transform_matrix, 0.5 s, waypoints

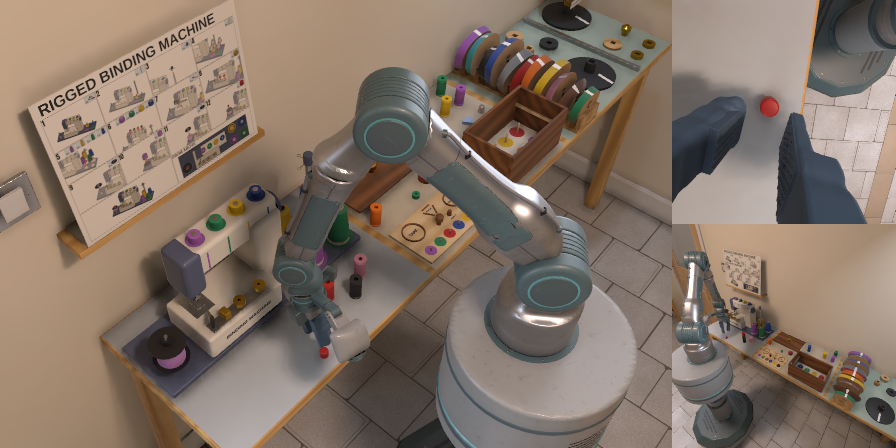R 280 305 77, -11 -16 -98, -99 -11 13, 30. Base. Camera -449 733 1341, 57 -36 -74, -53 -85 0
matrix: 0.127 -0.985 -0.113 0.280 -0.982 -0.109 -0.157 0.305 0.142 0.130 -0.981 0.077; gripper: 0.030
base: 0.000 0.000 0.000

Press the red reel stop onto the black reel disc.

matrix: 0.128 -0.985 -0.113 0.275 -0.981 -0.109 -0.158 0.295 0.143 0.131 -0.981 0.015
